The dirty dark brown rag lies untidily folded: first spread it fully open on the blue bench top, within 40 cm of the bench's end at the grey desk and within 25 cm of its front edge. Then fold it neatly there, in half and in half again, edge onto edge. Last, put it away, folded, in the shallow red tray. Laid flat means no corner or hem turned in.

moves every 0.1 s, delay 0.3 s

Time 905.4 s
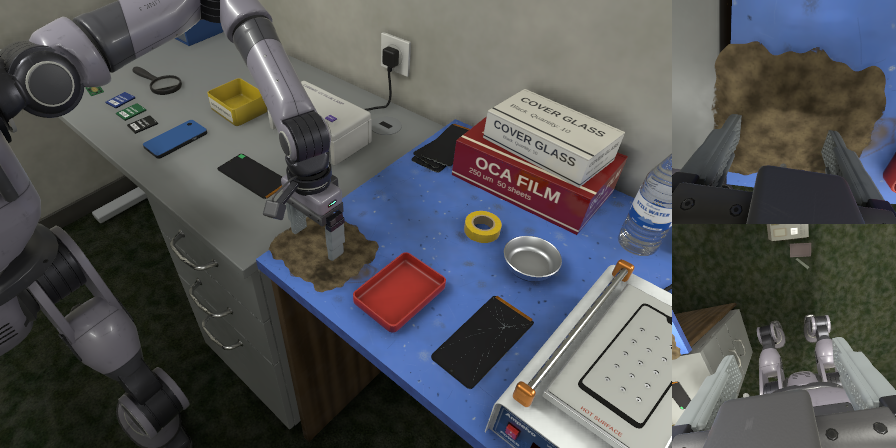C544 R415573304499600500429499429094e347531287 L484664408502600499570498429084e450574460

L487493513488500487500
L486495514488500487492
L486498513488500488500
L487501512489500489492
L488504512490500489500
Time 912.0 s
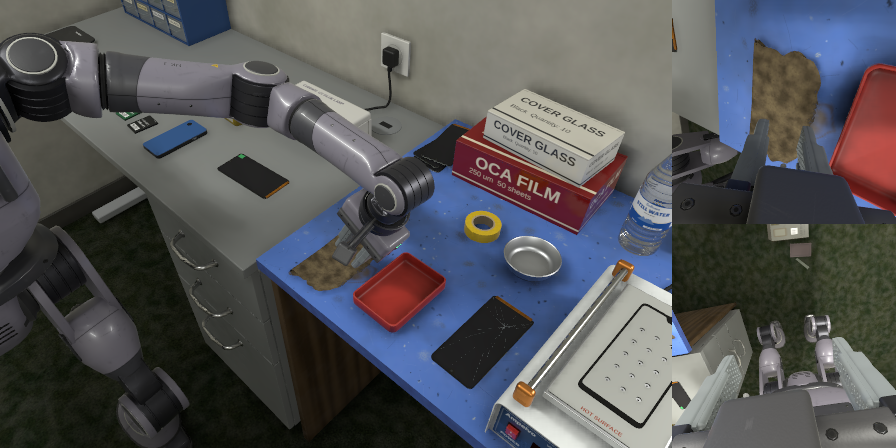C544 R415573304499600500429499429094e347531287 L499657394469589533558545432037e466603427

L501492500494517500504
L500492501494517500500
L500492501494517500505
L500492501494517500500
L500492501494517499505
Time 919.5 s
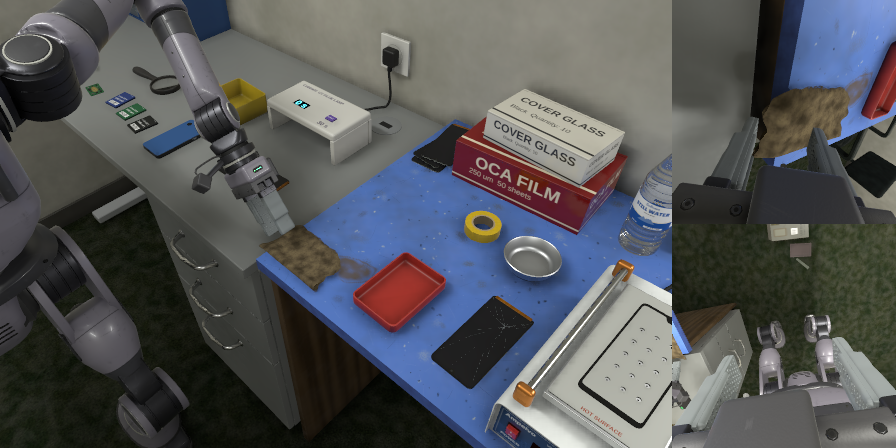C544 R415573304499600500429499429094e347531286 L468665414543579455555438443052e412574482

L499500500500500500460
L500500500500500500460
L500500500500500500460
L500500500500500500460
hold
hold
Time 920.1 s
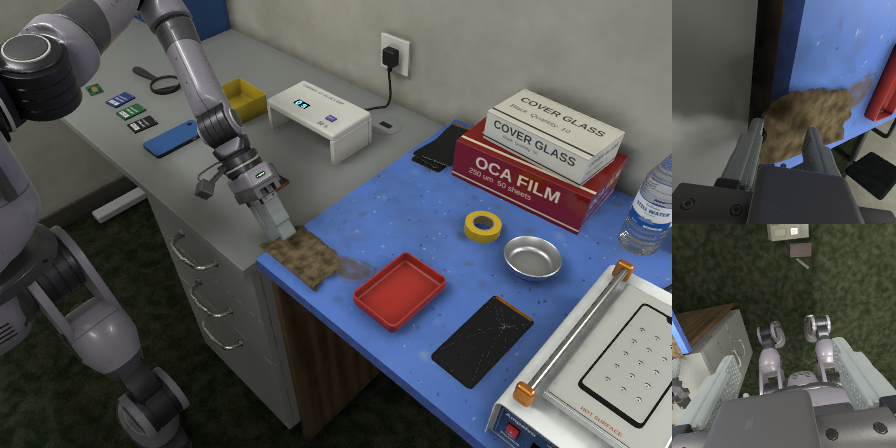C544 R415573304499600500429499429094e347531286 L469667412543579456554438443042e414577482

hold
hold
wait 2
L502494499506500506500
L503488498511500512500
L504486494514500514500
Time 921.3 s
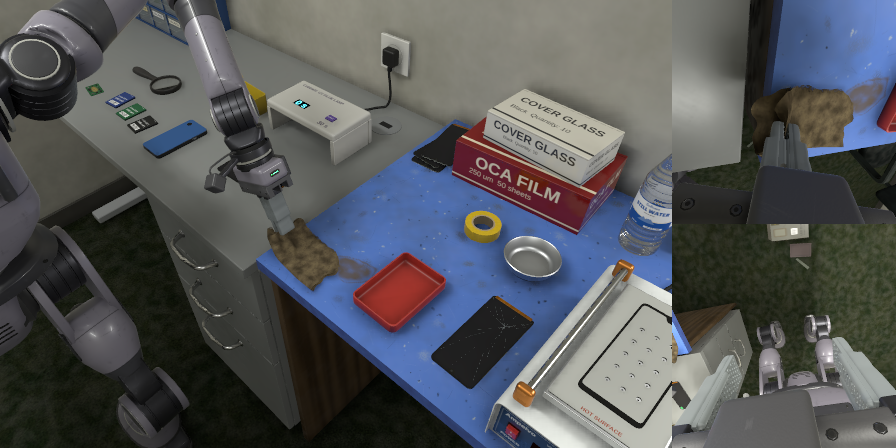C544 R415573304499600500429499429094e347531287 L471661411527592473564461433003e428564474

L506492494508499508500
L502497498503500503500
hold
hold
hold
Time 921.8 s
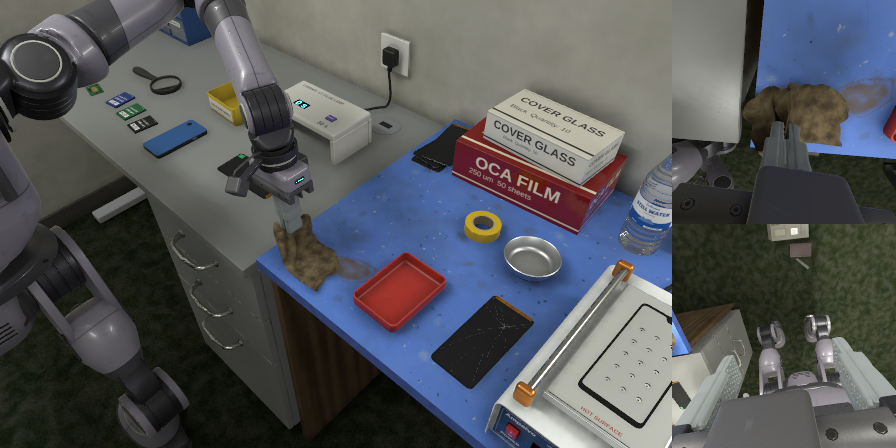C544 R415573304499600500429499429094e347531287 L475654406506600494569491428003e441571468

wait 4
L496506505495500494500e487492506
L492512509489500488500e474482512
L490513510486500486500e471480511
L491513509486500486500e474485509
L492515508487500486500e477494510
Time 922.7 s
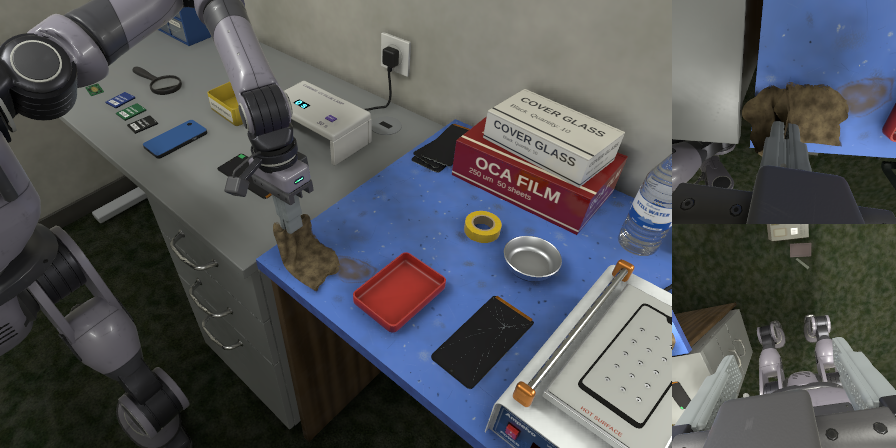C544 R415573304499600500429499429094e347531287 L474655407509599491569488429003e439570469

L494514506486501486500e475509513
L495513505486501486500e469522517
L495512504488500487513
L496508502493500492500
hold
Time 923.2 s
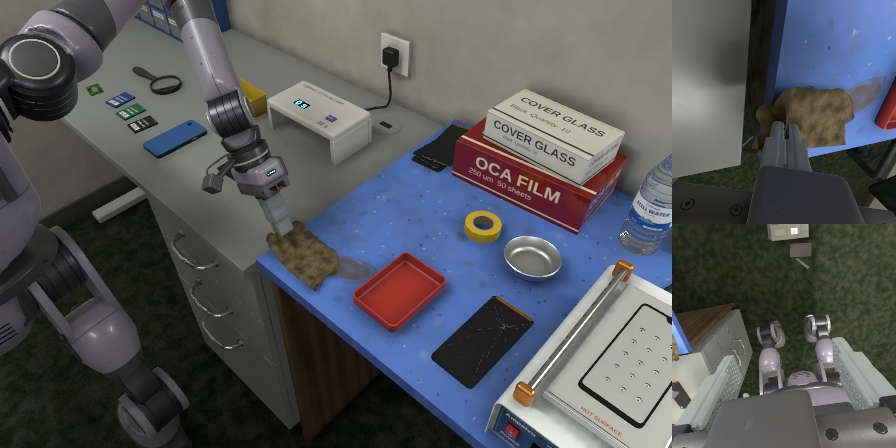C544 R415573304499600500429499429094e347531287 L470662411531590469562456435003e425566476

hold
L500501500
hold
L499499501500500500507
L496493504
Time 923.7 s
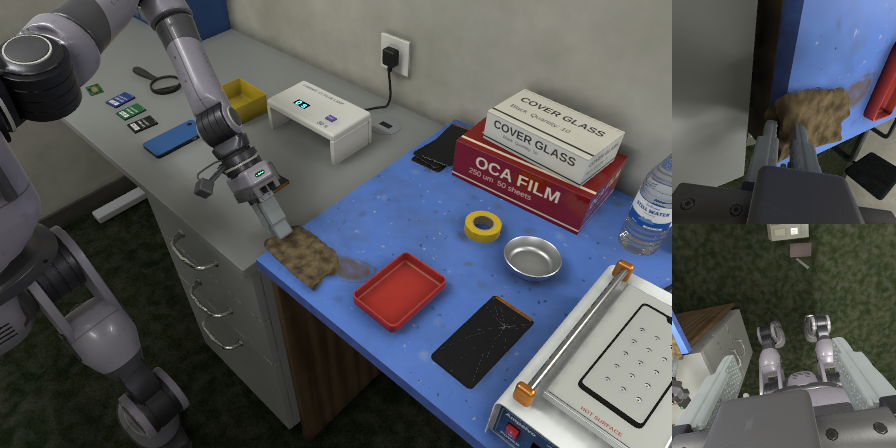C544 R415573304499600500429499429094e347531287 L469666413543579456555439443016e415575481

L492486507500500500507
L490483509
L491484508500501500534
L495490505
L498497502
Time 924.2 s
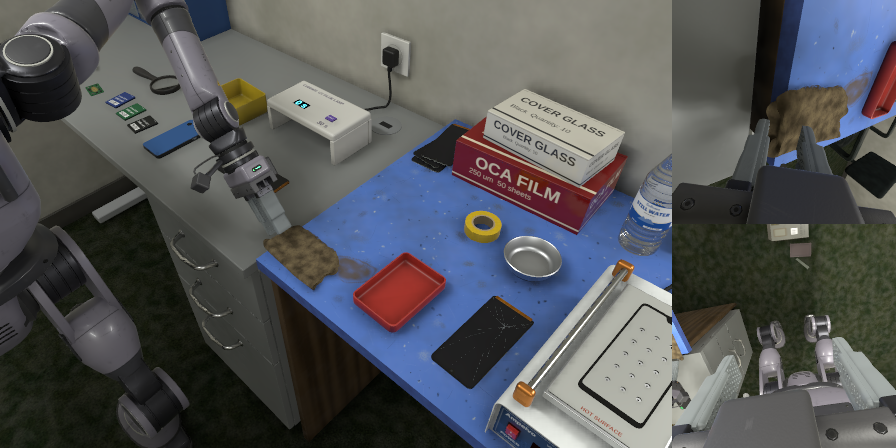C544 R415573304499600500429499429094e347531287 L467663414543579456555439443030e413571481

hold
hold
hold
L500500500500500500462
hold
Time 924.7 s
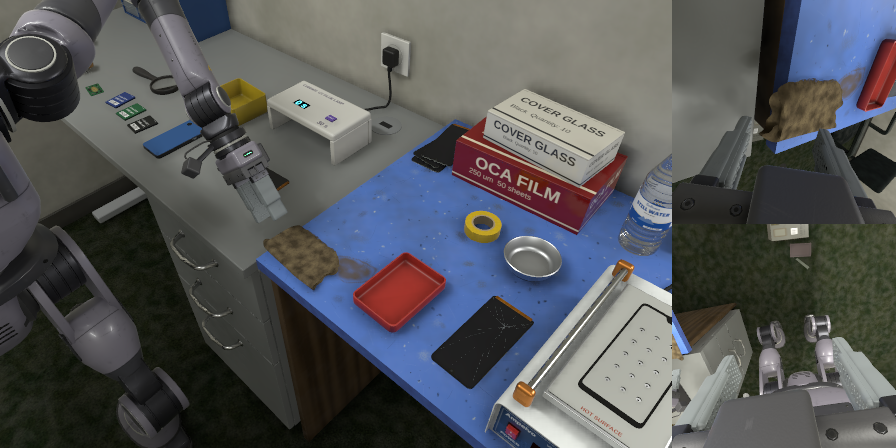C544 R415573304499600500429499429094e347531287 L464659417542579456554439443064e409564481

hold
hold
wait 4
L503504498
L507511494
L510516491
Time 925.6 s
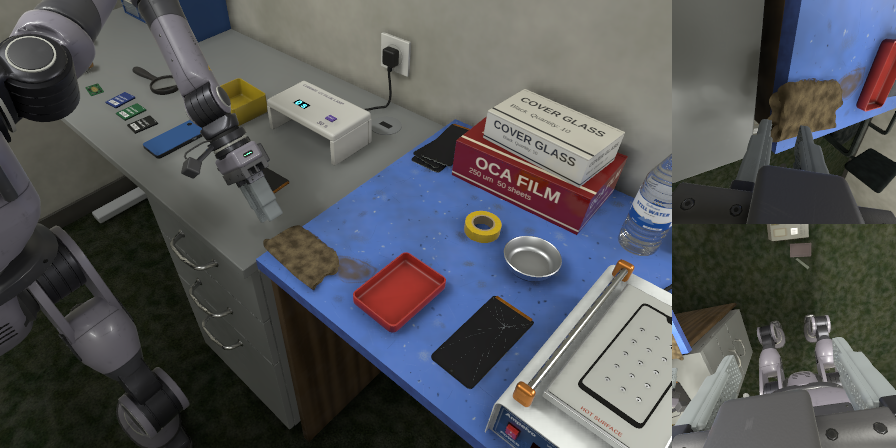C544 R415573304499600500429499429094e347531287 L464659417542579456554439442026e409564481

L510517491
L507512493
L503505497
L501501500
hold
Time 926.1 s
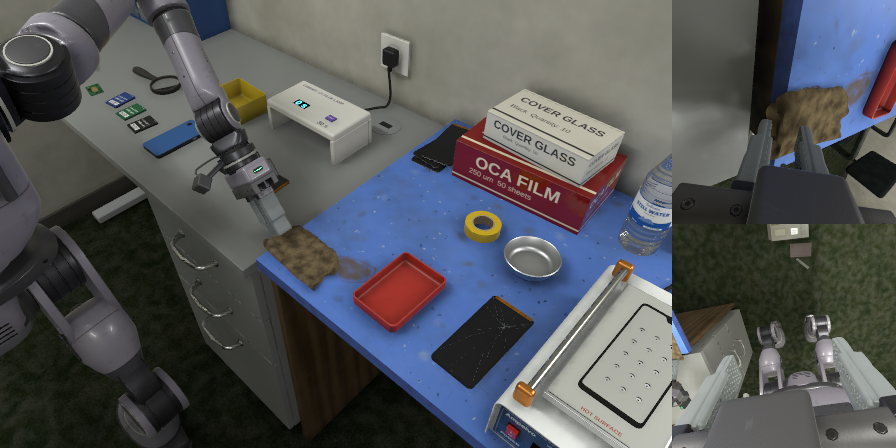C544 R415573304499600500429499429094e347531287 L468665413542579456554439443026e414572481

L500500500500500500474
hold
hold
hold
hold
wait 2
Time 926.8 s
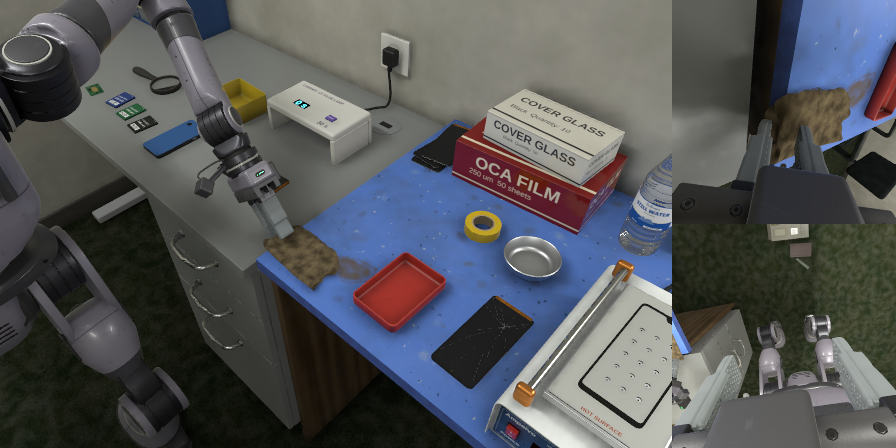C544 R415573304499600500429499429094e347531287 L469666413542579456554439442023e415574481

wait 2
L501492498
L503486496500500500540
L502489497500500500540
L501496499500500500540
L501500500500500500540
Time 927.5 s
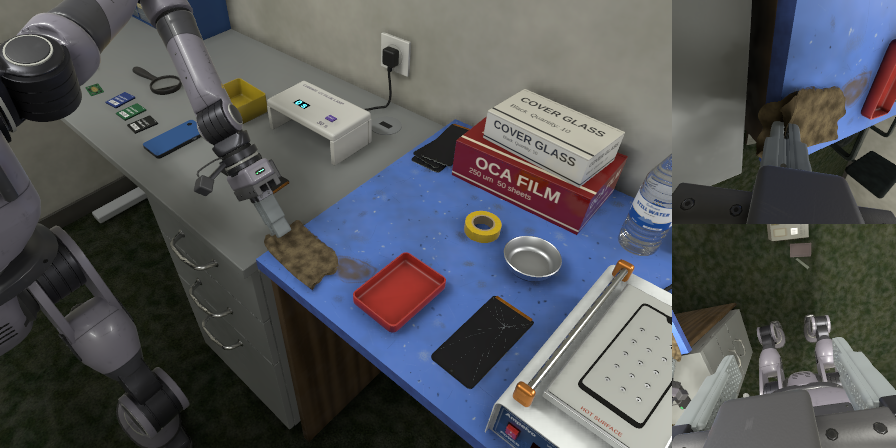C544 R415573304499600500429499429094e347531287 L469664412542579456554439443003e415573481

L500500500500500500533
hold
L500500500
hold
L499500501
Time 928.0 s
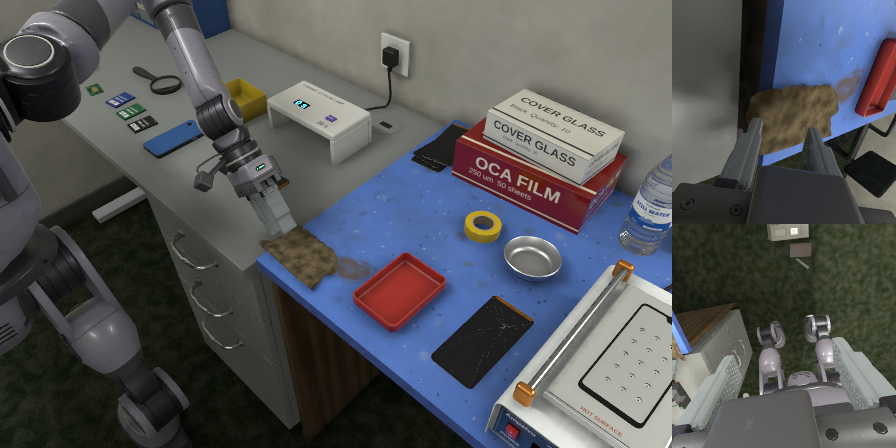C544 R415573304499600500429499429094e347531287 L469662412542579456554439442057e416571481

L495496505
L490493510
L487492512
L488493511
L493495507
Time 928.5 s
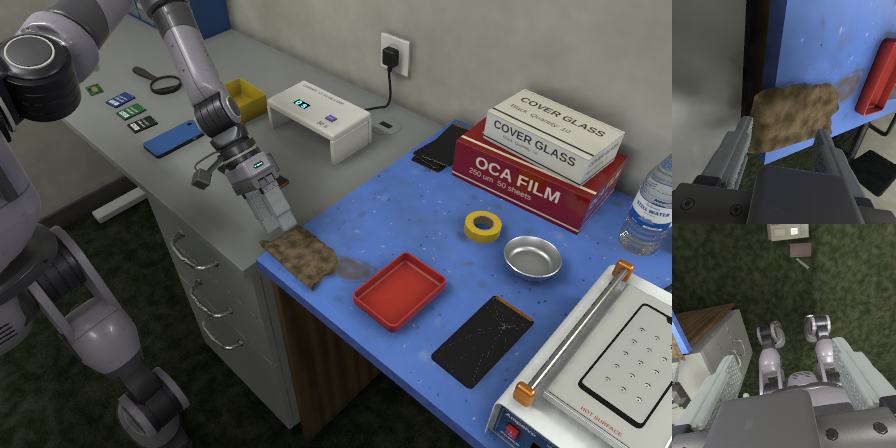C544 R415573304499600500429499429094e347531287 L468661413542579456554439442062e415570481

hold
hold
hold
L515497485500500500496
L530495470500500500491
L535498464
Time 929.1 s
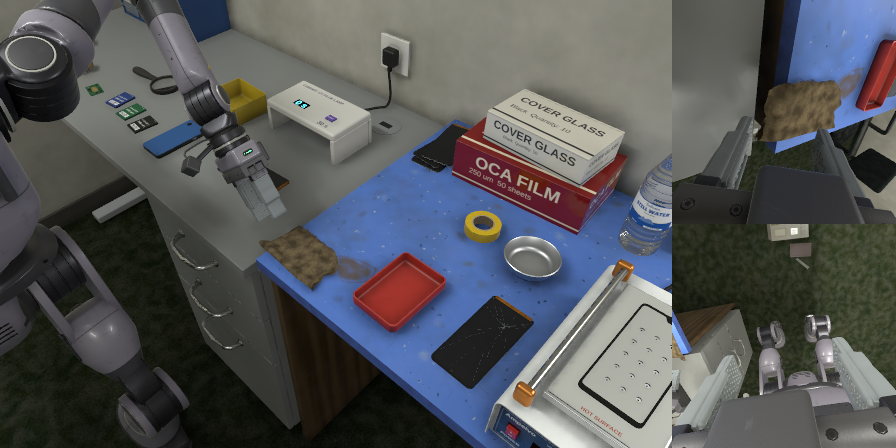C544 R415573304499600500429499429094e347531287 L464658417542579456554439443062e409563480

L533502467500499500487
L527505472
L520509479500500499500
L511512489
L504512497
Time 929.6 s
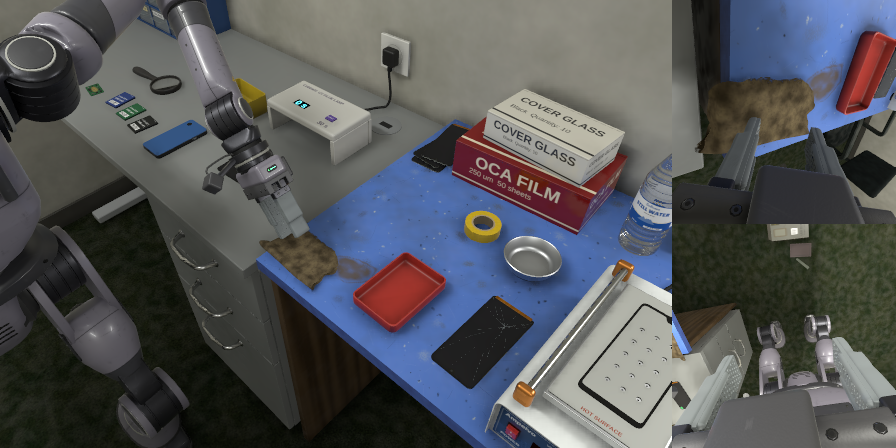C544 R415573304499600500429499429094e347531287 L477658403542579456555439443048e425571477

L504507497
L505503495
L505495496
L500487502499500500500
L487484515496500497500
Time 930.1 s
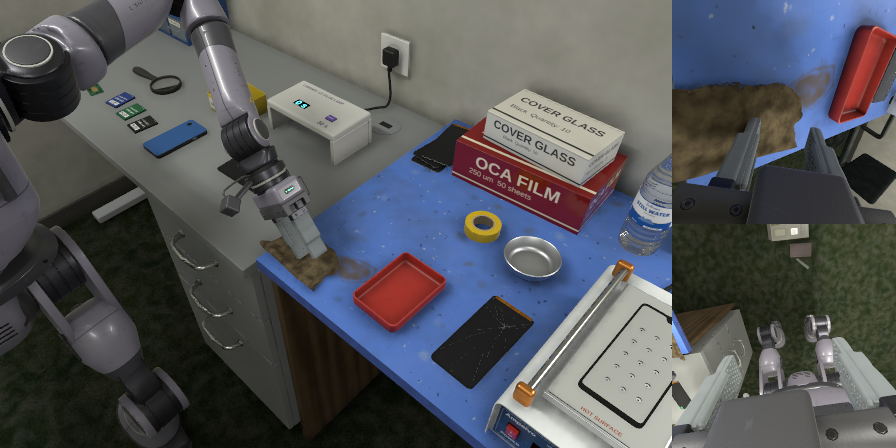C544 R415573304499600500429500429094e347531287 L483662397543579456554438443047e434577474

L474487527494500493500
L468495533493500492500
L467503533492500492500
L468511532492500492500
L470515529493500493500
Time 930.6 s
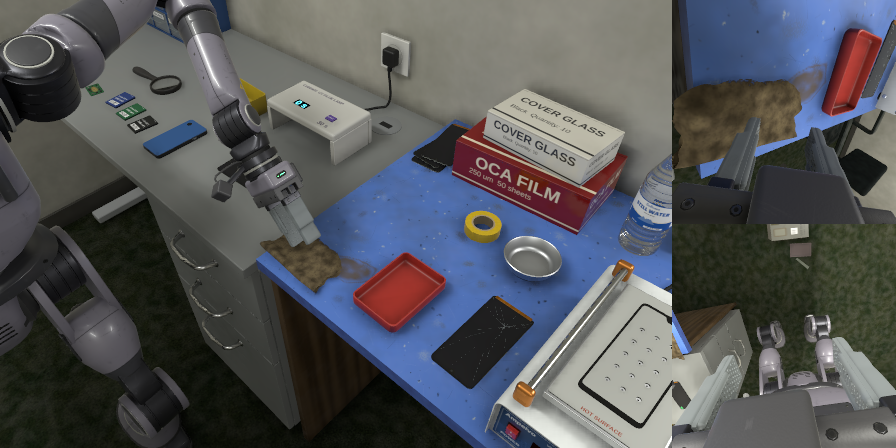C544 R415573304499600500429499429094e347531287 L479657402547575453551433446048e423574479

L481512518496501496500
hold
hold
hold
L505510495500502501492
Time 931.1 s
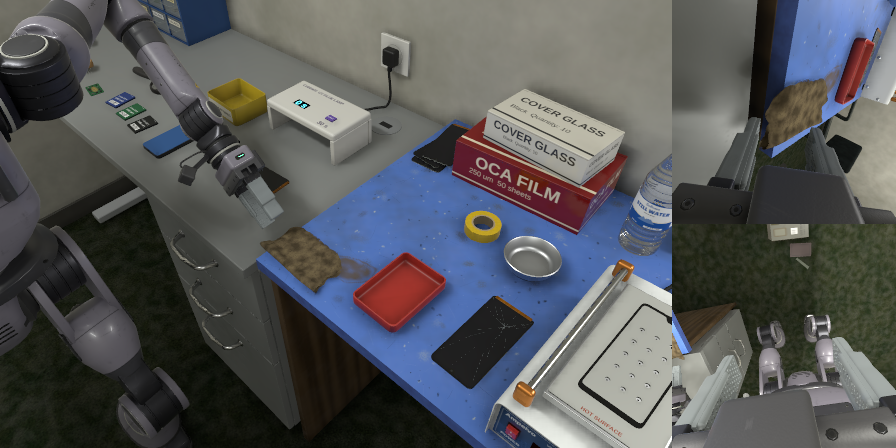C544 R415573304499600500429499429094e347531287 L464661417555561443542421455048e392581484

L510520490500504501490
L512518488
L510511490500501500500
L508505492
L507501494
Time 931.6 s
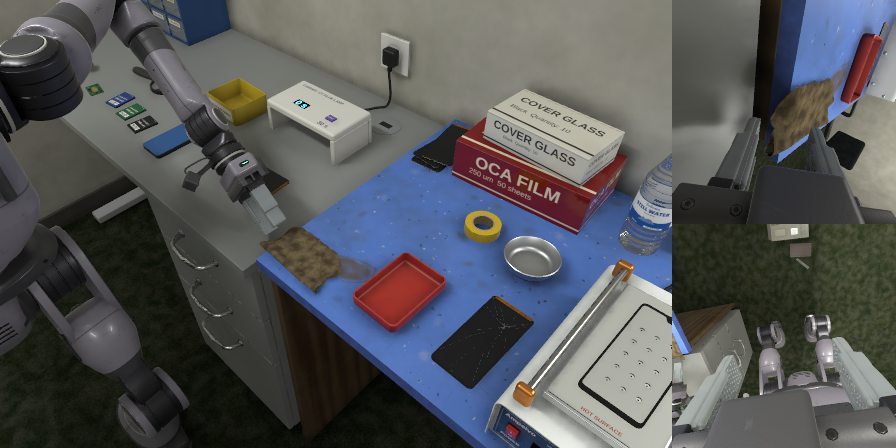C544 R415573304499600500429499429094e347531287 L466666415553562441541421454039e397584484

L504500496
hold
hold
hold
L499497501500500500496
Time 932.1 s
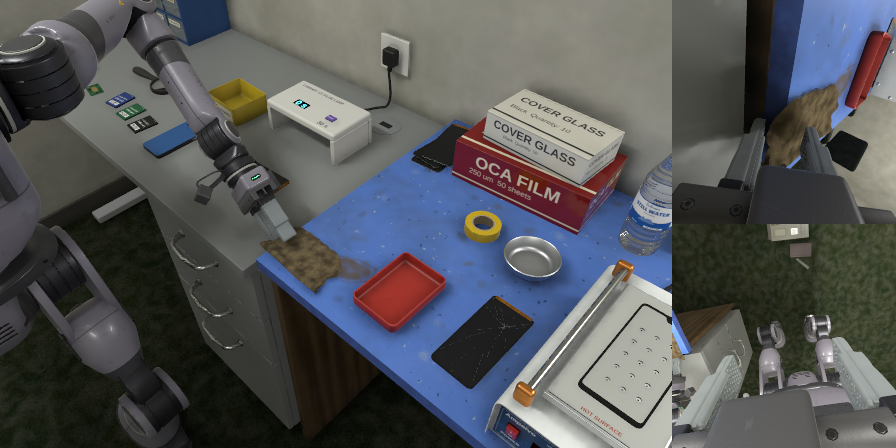C544 R415573304499600500429499429094e347531287 L470669411552562441541421454038e402589484

L498494502500500500484
L497495503
L497498503
L498499502
hold
L500500500
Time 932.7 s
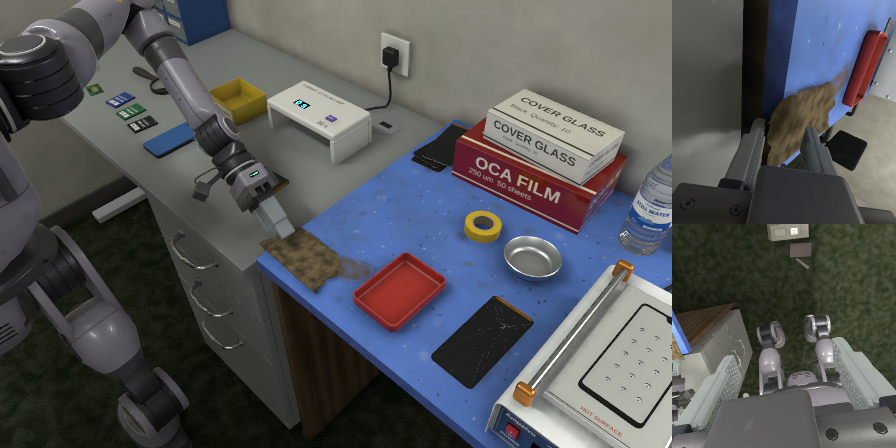C544 R415573304499600500429499429094e347531287 L469667412552562441541421454038e402587484

L500500500500500500478
hold
hold
hold
hold
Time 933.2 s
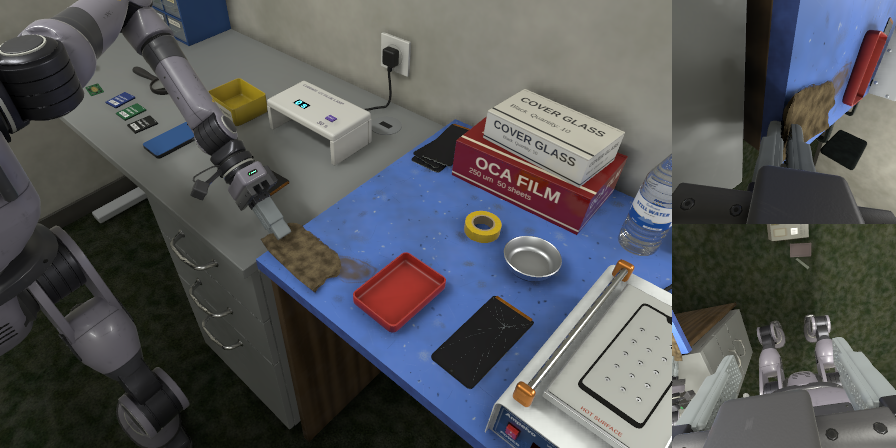C544 R415573304499600500429499429094e347531287 L469667412552562441541421454004e401587484

hold
L502495500506500505500
L503490498511500511500
L503488495514500513500
L504487494514499513500e546453483
L505487494513499513500e540461479
L506487493513500513500e535468477
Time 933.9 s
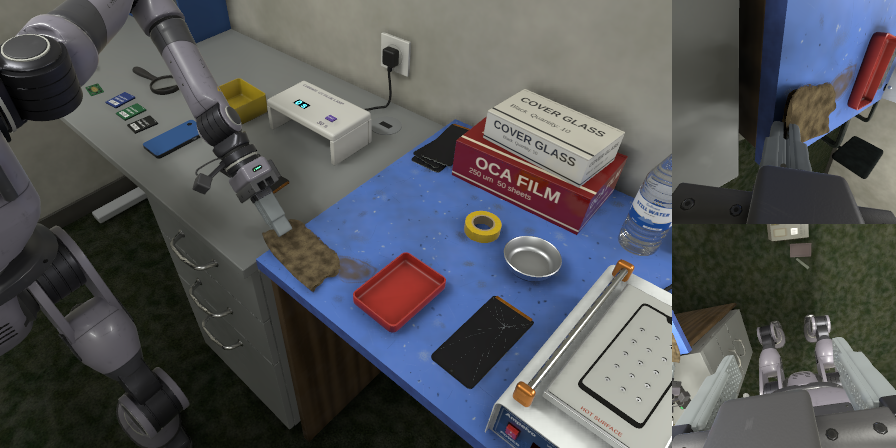C544 R415573304499600500429499429094e347531287 L470664412547570446546429447004e409578483

L507487491513500513500
L508487490513500513500
L509488489513499513500
L510489489513499513500
L511490489514500513500
